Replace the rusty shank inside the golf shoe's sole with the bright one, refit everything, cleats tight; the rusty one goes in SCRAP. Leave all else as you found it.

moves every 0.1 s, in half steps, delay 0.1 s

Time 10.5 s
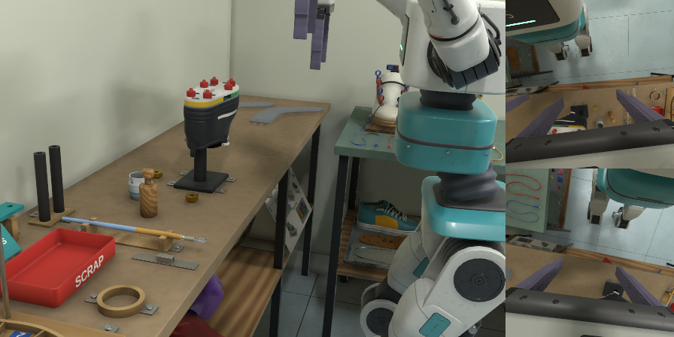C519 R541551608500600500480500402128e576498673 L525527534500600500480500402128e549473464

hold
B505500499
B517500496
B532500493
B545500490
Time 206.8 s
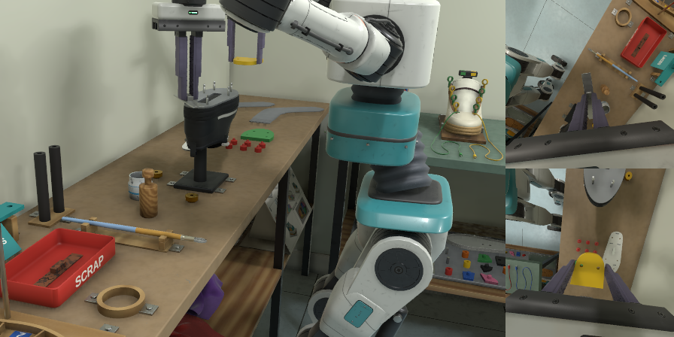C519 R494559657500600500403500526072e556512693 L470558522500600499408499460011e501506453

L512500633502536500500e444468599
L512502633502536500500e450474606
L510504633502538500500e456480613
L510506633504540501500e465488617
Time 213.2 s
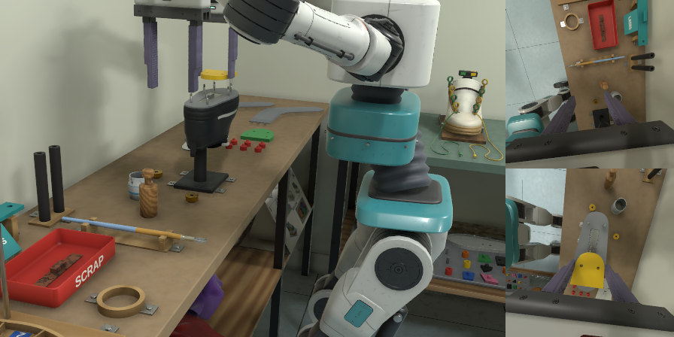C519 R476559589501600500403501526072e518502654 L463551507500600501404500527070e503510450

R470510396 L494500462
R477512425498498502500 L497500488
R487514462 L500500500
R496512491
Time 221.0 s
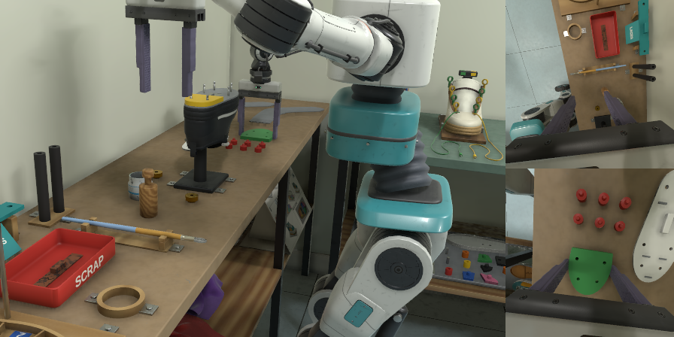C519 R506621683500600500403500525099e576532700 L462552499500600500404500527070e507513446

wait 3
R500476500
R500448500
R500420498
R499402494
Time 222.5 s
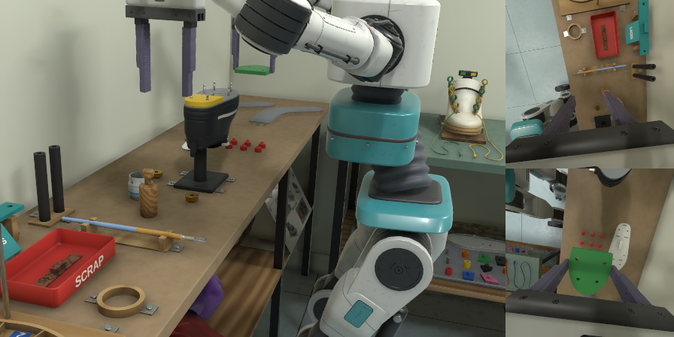C519 R499564663500600500403500525099e566517697 L462552499500600500404500527070e507513446

R459470374
R459488372
R457498372
R456502370
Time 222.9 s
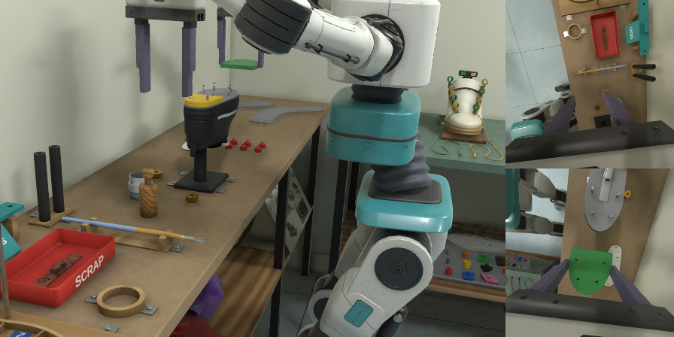C519 R490558635500600501403500525099e545509687 L462552499500600500404500527070e507513446

R456504370e418476418
R459506374
R466510397
R475514426
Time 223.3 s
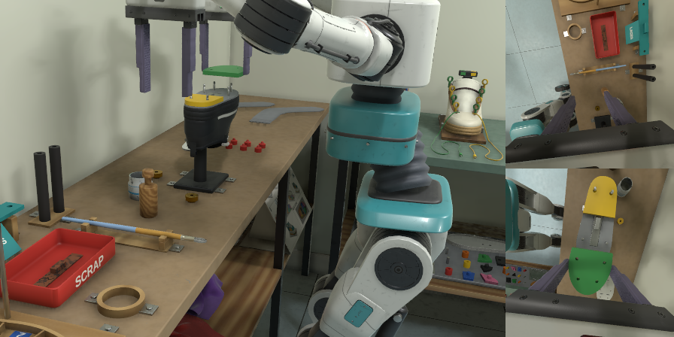C519 R482559608501600500403500525099e527504669 L462552499500600500404500527070e507513446

R485516462
R493514489
R498508500
hold
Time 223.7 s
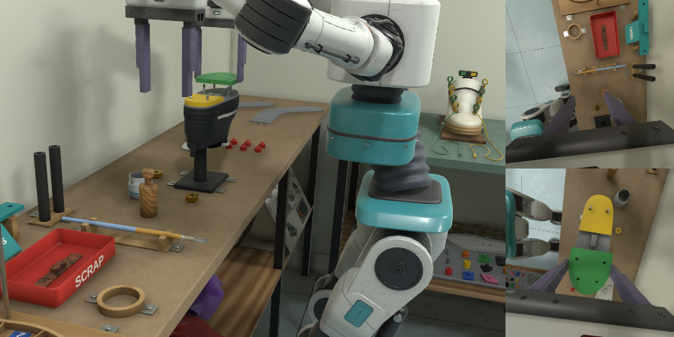C519 R479562600500600500403500525099e521505662 L462552499500600500404500527070e507513446

hold
hold
R500504500
R500508500
R500510500
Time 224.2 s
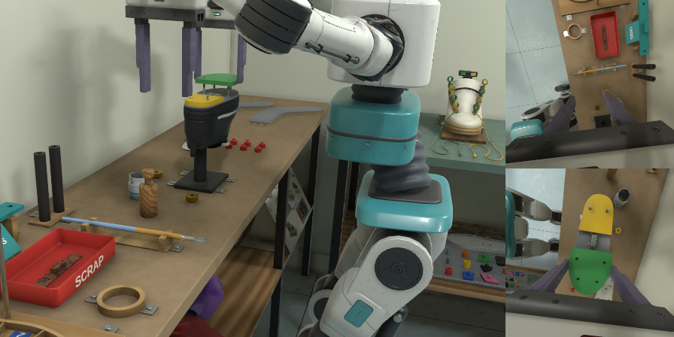C519 R479563600500600500403500525099e521505662 L462552499500600500404500527070e507513446

R500510500
R500512500
R500512502
R500510502
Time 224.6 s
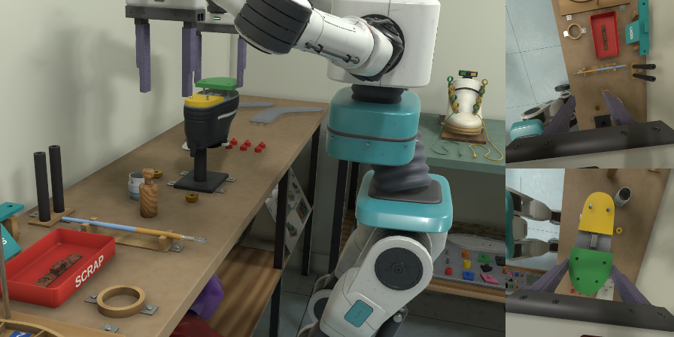C519 R479566600500600500403500525099e521506662 L462552499500600500404500527070e507513446

R500510500
R500510500
R500512500
R500512500
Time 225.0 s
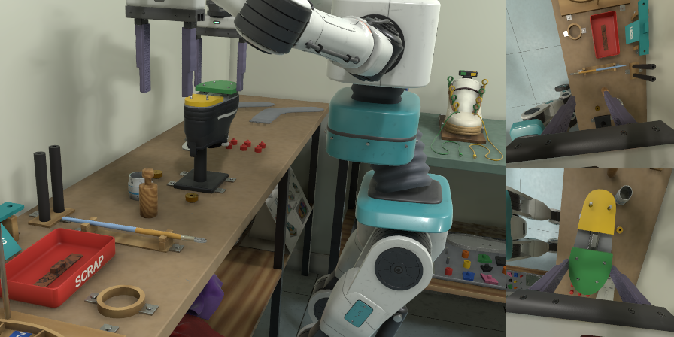C519 R479568601500600500403500525099e521507663 L462552499500600500404500527070e507513446

R500512500
R500508500
hold
R500502500
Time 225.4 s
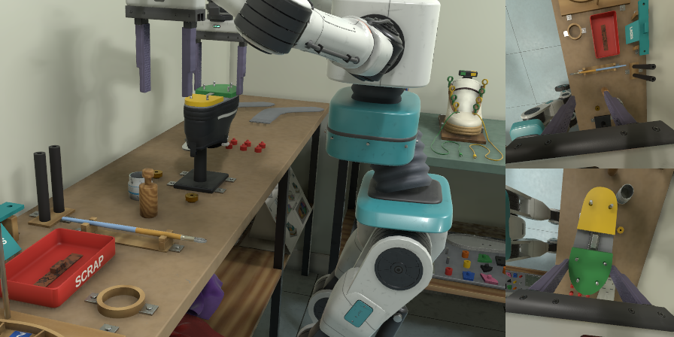C519 R479570600500600500403500525099e521509663 L462552499500600500404500527070e507513446

hold
hold
R500502500500500500521
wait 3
R500486500
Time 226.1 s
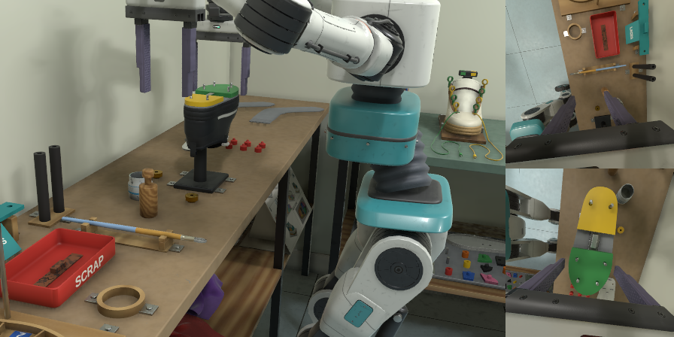C519 R479570600500600500403500525120e520509663 L462552499500600500404500527070e507513446

R500458500
R498446511500500500460
R493460532500500500460
R485476561500500500460
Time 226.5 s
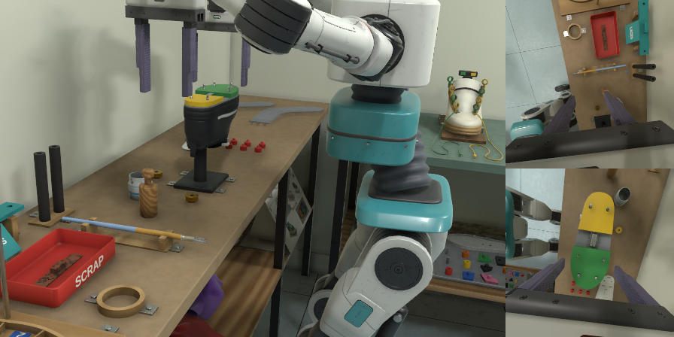C519 R479563601500600500403500525120e521506663 L462552499500600500404500527070e507513446

R478486591500500500460
R472492611500502500460
R472496619502502500460e534506543
R472504619502500500460e533506538
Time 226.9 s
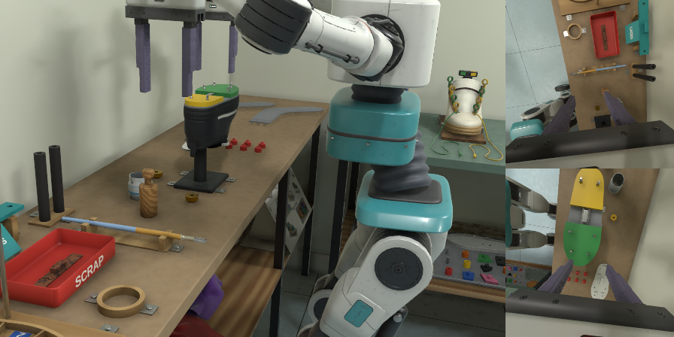C519 R474559620500600499403500525080e527507671 L462552499500600500404500527070e507513446

R471514617500500500460
R472532611500500500469
R475558600
R478580585502500502500
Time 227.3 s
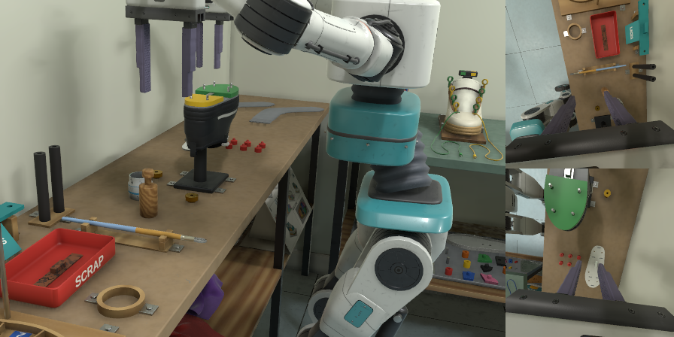C519 R468563645501600499403501525040e533510679 L462552499500600500404500527070e507513446

R482598568
R489608550
R491616535
R493618524
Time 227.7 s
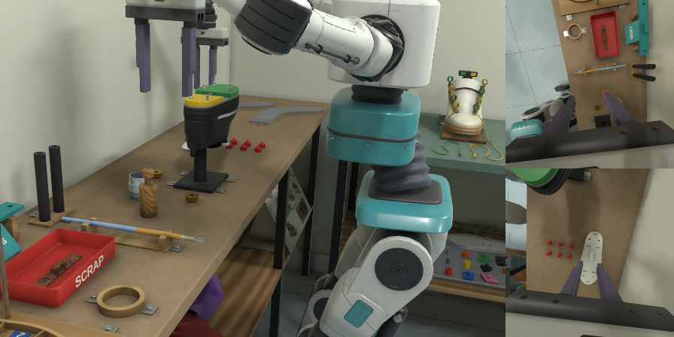C519 R465583660500600500403501525034e536520683 L462552499500600500404500527070e507513446

R495618515
R498604509e498540498
R498580502e497526497
R498550500
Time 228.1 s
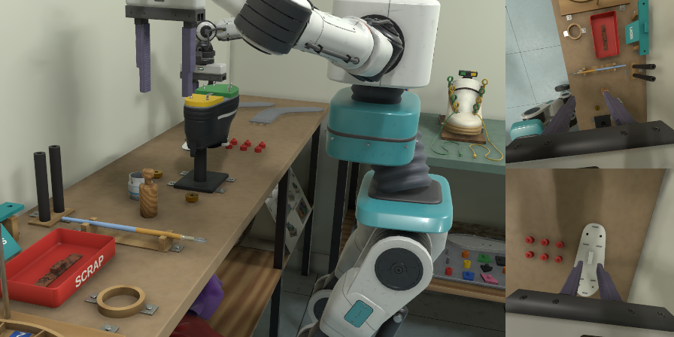C519 R464608664501600500403501525034e535531683 L462552499500600500404500527070e507513446

R500522500
R500504500
hold
hold
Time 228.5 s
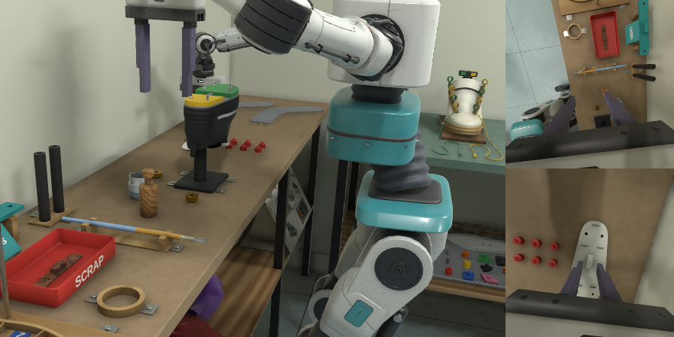C519 R463615664500600500403500525034e535533683 L462552499500600500404500527070e507513446

R500518500
R500534498500500500466
R502528498
hold
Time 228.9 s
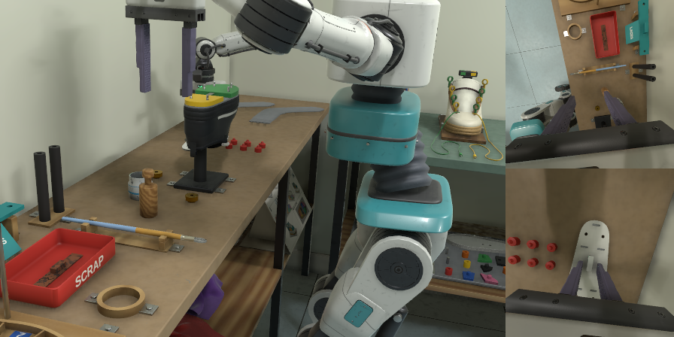C519 R464619664500600500403500525034e534535682 L462552499500600500404500527070e507513446

R500500502
hold
hold
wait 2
R500476500
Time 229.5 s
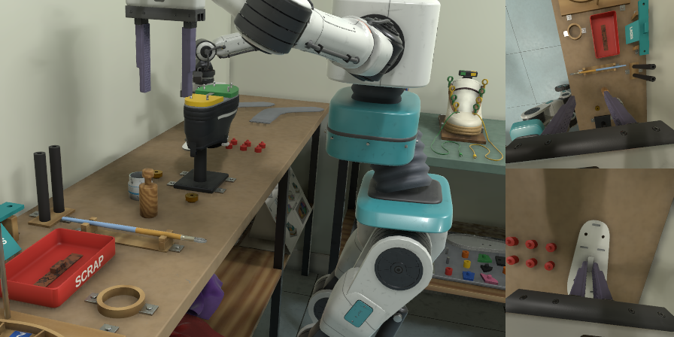C519 R464620664500600500403500525013e534535682 L462552499500600500404500527070e507513446

R500448500
R500420498
R500404498
R501386494
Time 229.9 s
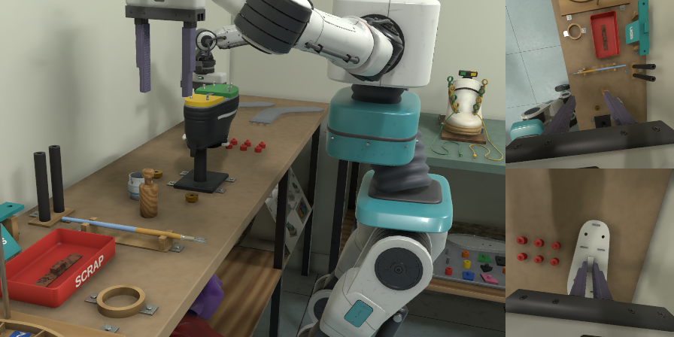C519 R464610664500600500403500525013e535531684 L462552499500600500404500527070e507513446

R502376489
R503372477
R506376462
R509388439
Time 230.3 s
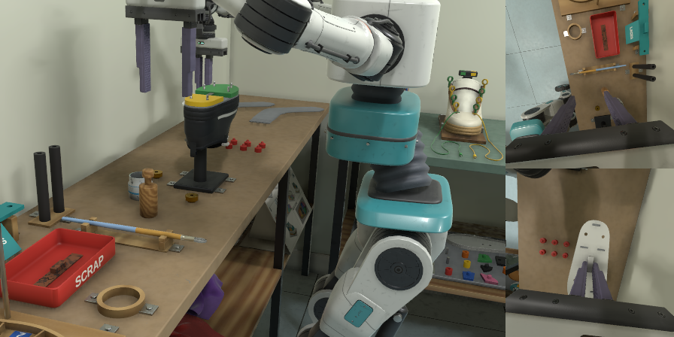C519 R464584662500600500403500525013e536520683 L462552499500600500404500527070e507513446

R512402419e484450473
R514424400e478452466
R517444385
R517468377
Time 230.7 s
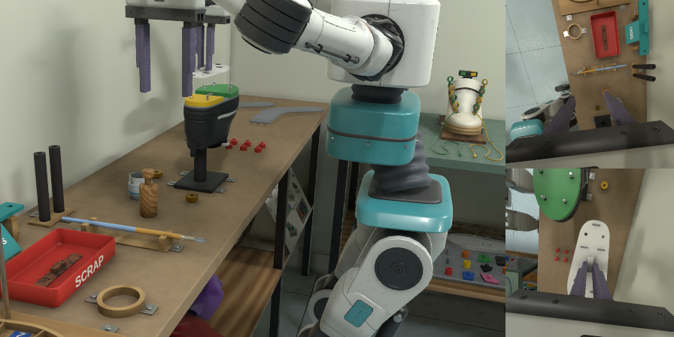C519 R466562645500600500403500525013e532509678 L462552499500600500404500527070e507512446

R518484373
R520496370
R518500371
R518502371
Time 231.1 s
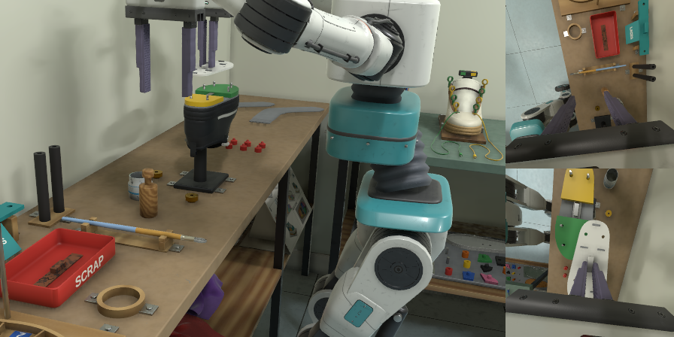C519 R470557617500600500403500525013e524505667 L462552499500600500404500527070e507512446

R519502377
R515506396e473486434
R511508424
R505510460
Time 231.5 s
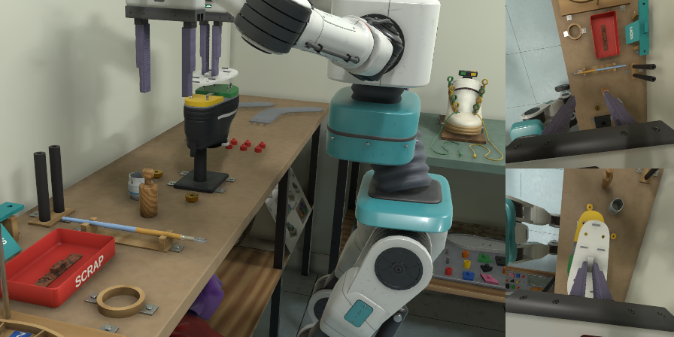C519 R474558591500600501403500525013e517502652 L462552499500600500404500527070e507512446

R501512487
hold
hold
R500500502
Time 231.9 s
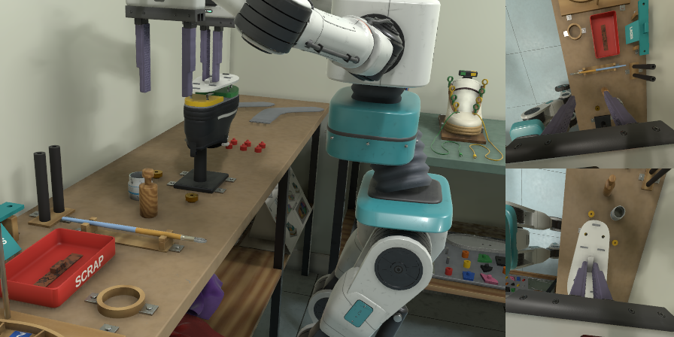C519 R475560586500600500403500525013e515503648 L462552499500600500404500527070e507512446

hold
hold
R498504500
R498508500
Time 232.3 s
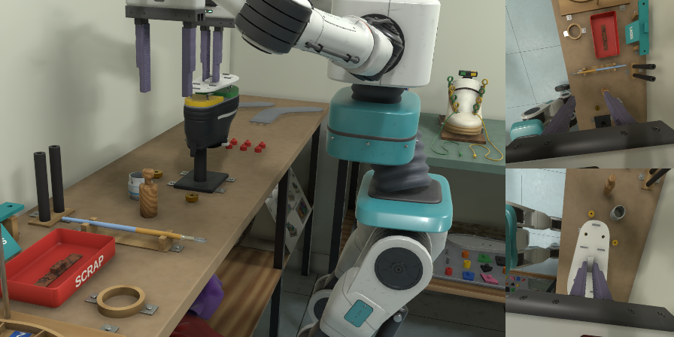C519 R475561586500600500403500525013e515503649 L462552499500600500404500527070e507512446

R500508500
R500508500
R500510500
R500510500
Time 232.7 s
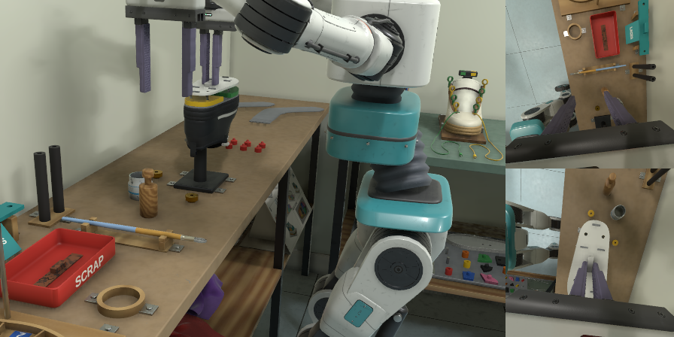C519 R475563586500600500403500525013e515504649 L462552499500600500404500527070e507512446

R500510500
R500512500500500500500
R500512500
R500510500
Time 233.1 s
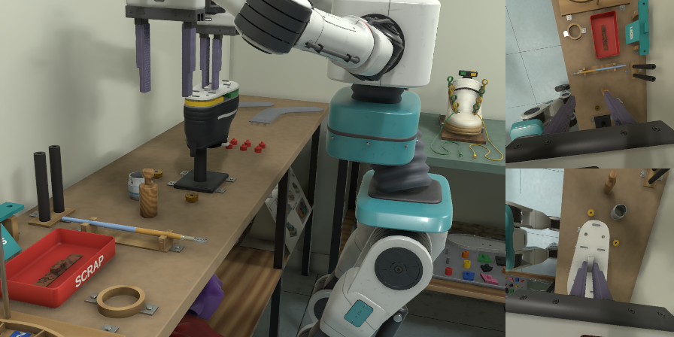C519 R475565586500600500403500525013e515505649 L462552499500600500404500527070e507512446

R500506500
hold
hold
R500502500500500500521
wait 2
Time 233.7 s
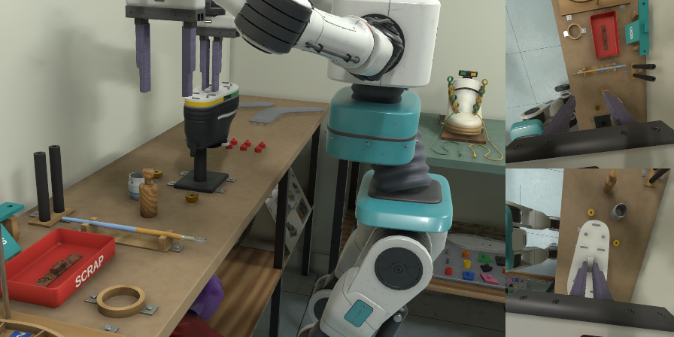C519 R475566586500600500403500525013e515506649 L462552499500600500404500527070e507512446

R500502500
R500492500
R500468500
R507456511500504500495
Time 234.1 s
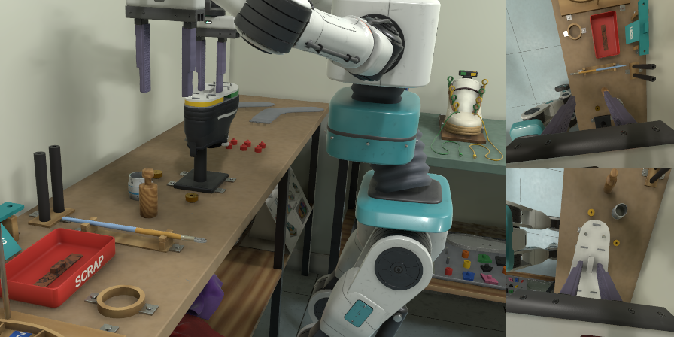C519 R475566586500600500403500525034e515506649 L462552499500600500404500527070e507512446

R521468536500514500500
R536484570500526500500
R551494599500534500500
R561498615500540498500
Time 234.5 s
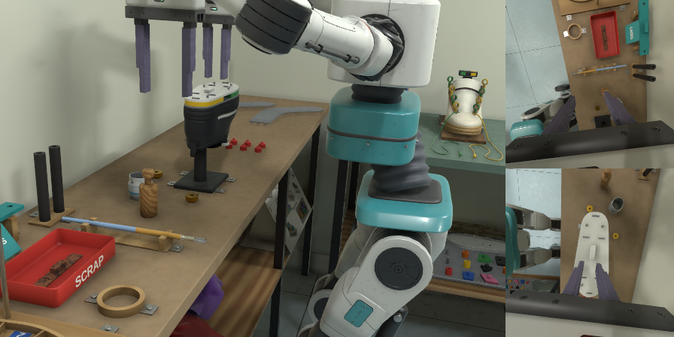C519 R479559594499600500406500535029e519502657 L462552499500600500404500527070e507512446

R566500620500542498500
R564510619502544498500e591510594
R561530615502548498500e595520585
R556556604502552498500
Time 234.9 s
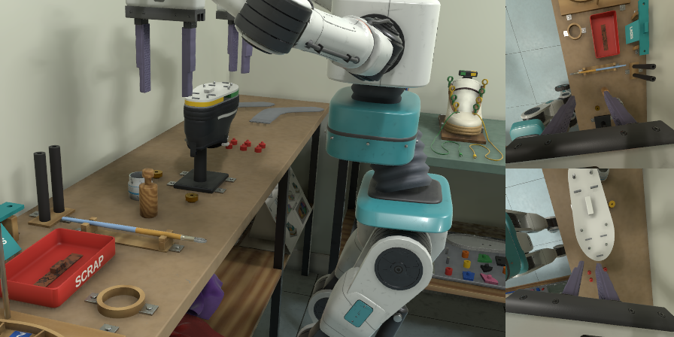C519 R493560619499600499422500562029e537504679 L462552499500600500404500527070e507513446

R549586587502554498500
R536610570502554498500
R526622550502552498500
R518628535500550500500
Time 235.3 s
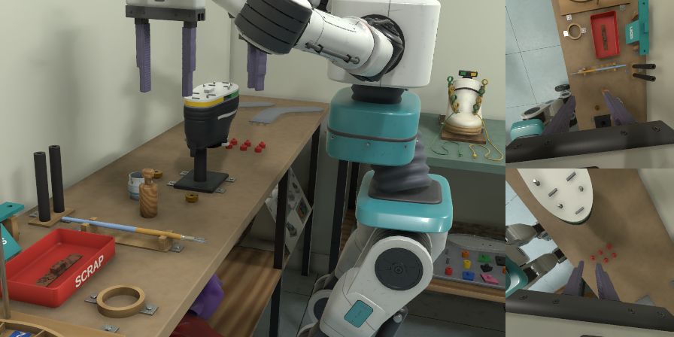C519 R503577639500600500453500588029e555514693 L462552499500600500404500527070e507513446

R513632522500546500500e517546513
R507622513500540500500e503536505
R501596506502530502500
R500564502502520502500
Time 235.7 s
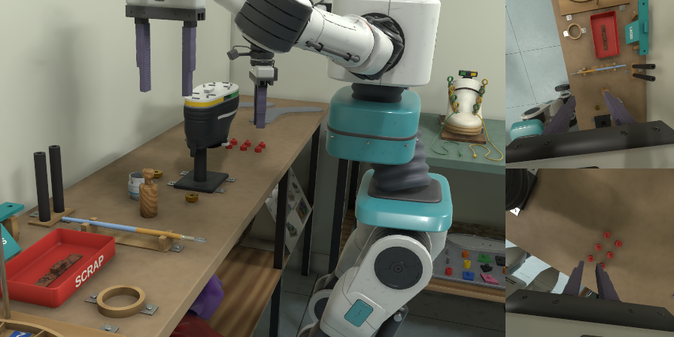C519 R506605644501600499486501599029e558525696 L462551500500600500404500527070e507512446

R500528500
hold
hold
hold
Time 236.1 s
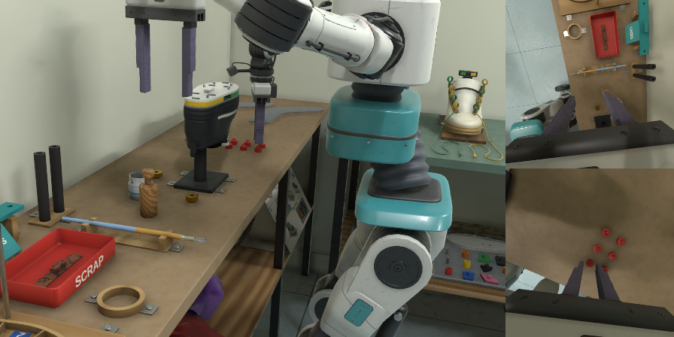C519 R506614645500600500495500600029e557528696 L462552499500600500404500527070e507512446

R500500500
hold
R500512500
R500526500
R500532500
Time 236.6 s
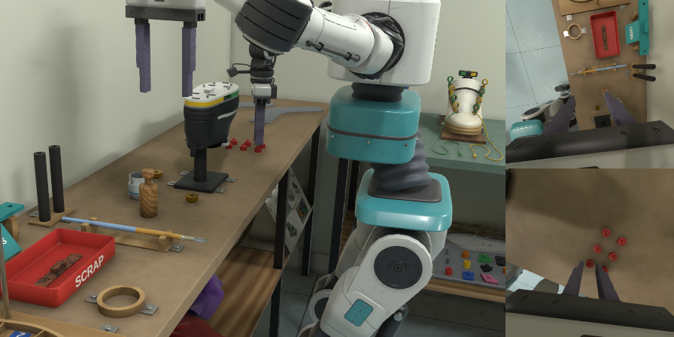C519 R506615644500600500495500600029e557528696 L462552499500600500404500527070e507512446

R500530500500502500471
R500520500
hold
hold
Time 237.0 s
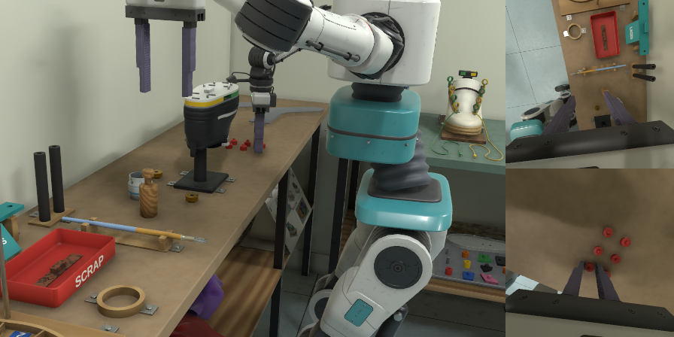C519 R506621645500600500495500600021e556531695 L462552499500600500404500527070e507512446

hold
hold
R500478500
R500454500500494500500
R500428498500464500500
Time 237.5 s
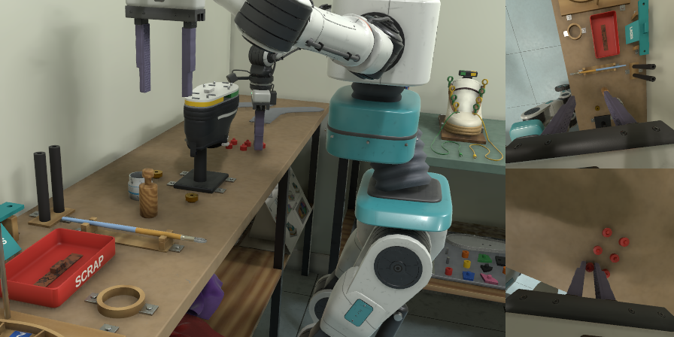C519 R506617645500600500495500600020e557530696 L462552499500600500404500527070e507512446

R500410498500430500500
R497396495500406498500e506456501
R492388492500392498500e497452495
R489386486500388498500e488458491
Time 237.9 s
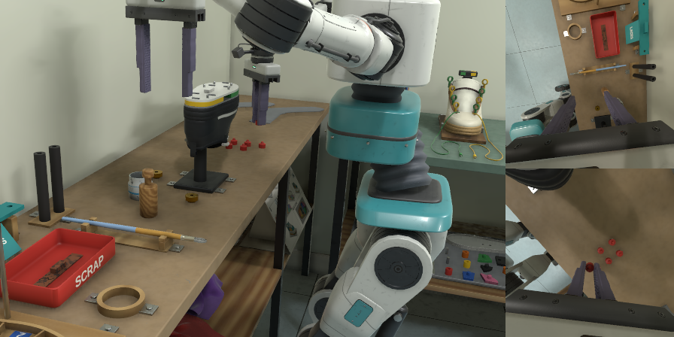C519 R505597644499600500443500582020e559523696 L462552499500600500404500527070e507512446

R485392481500388498500e478460486
R480402476500388500500e469464480
R474410469500386500500e462464476
R471420462500386500500
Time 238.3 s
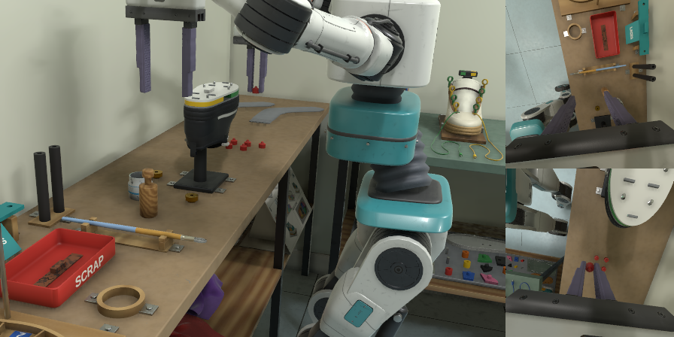C519 R502574639500600500401500511020e555514694 L462552499500600500404500527070e507513446

R463430453500388500500
R454446441500388500500
R445462430500388500500e423480442
R434480417500388500500e416488429
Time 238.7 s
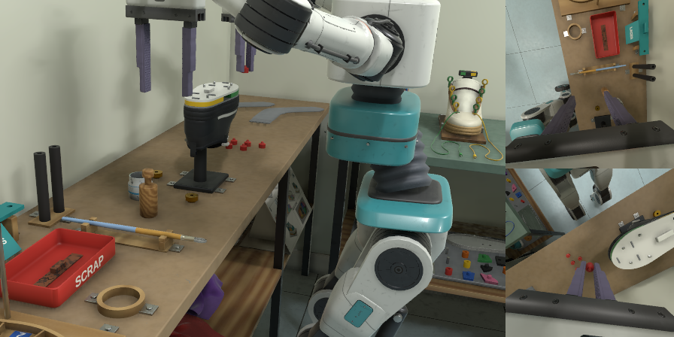C519 R493560628500600500426500433020e543508685 L462552499500600500404500527070e507513446

R425494404500388502500e414498417
R422502401498388502500e418504408
R425506406498392502500e430506407
R443512429498412502500
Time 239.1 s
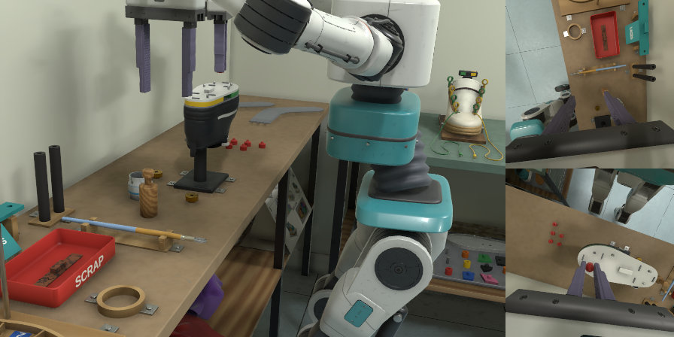C519 R477558607501600500501500400020e524507667 L462552499500600500404500527070e507513446

R461516454498436502500
R479518478499466504500
R492522494
R500524500
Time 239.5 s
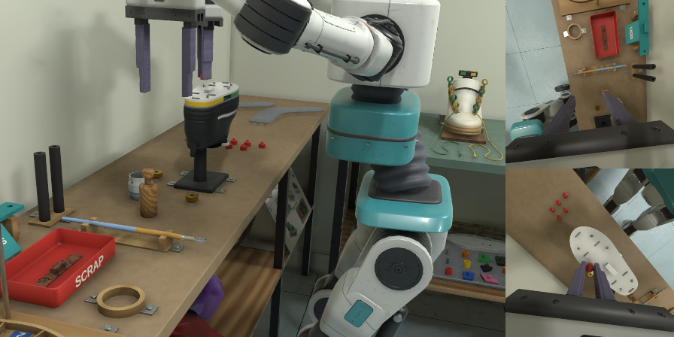C519 R470561598500600500540500408020e516509655 L462552499500600500404500527070e507513446

R500522502
R500514502
hold
hold
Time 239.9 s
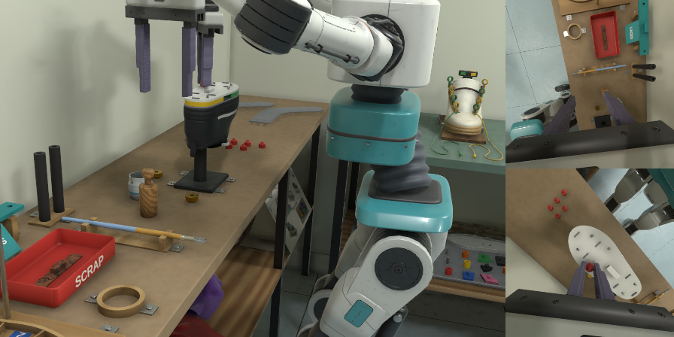C519 R470565598500600500540500408020e516511656 L462552499500600500404500527070e507513446

R500502500500550500500
R500502500500598500500
R500502500500618498500
R500502500502620498500
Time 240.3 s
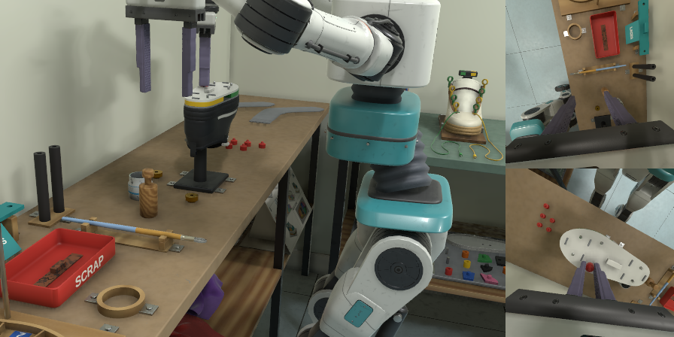C519 R470565598499600500494499400020e516511657 L462552499500600500404500527070e507513446

R500502502502620500500e506480499
R500502502500620500500
R500502502500620500500
R500502502500620500500
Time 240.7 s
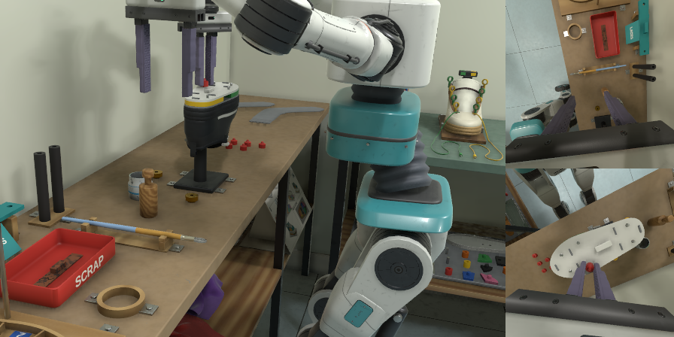C519 R470565598500600500418500443020e517507656 L462552499500600500404500527070e507513446

R500502502500620500500
R500502502500620500500
R500502502500620500500e505478497
R500502502500620500500
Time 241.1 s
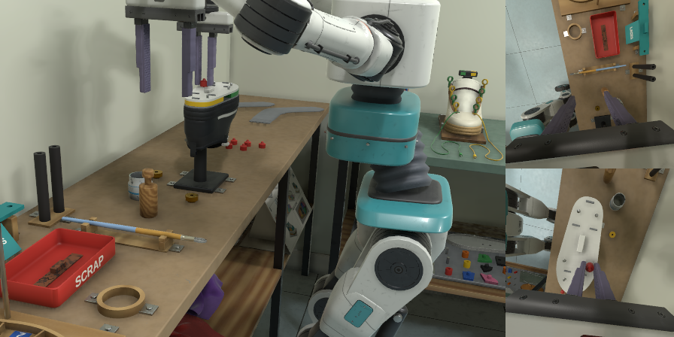C519 R470565598500600500404500529020e518505656 L462552499500600500404500527070e507513446

R500502502500618500500
R502502502502618500500
R502502502502620500500
R502502502500620498500e508476492
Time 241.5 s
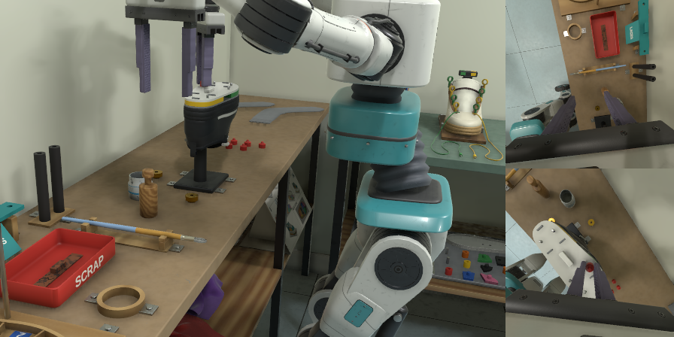C519 R470565598500600500463500593020e519500655 L462552499500600500404500527070e507512446

R502502502500620498500
R502502502500620500500
R502502502500618500500
R502502502500618498500
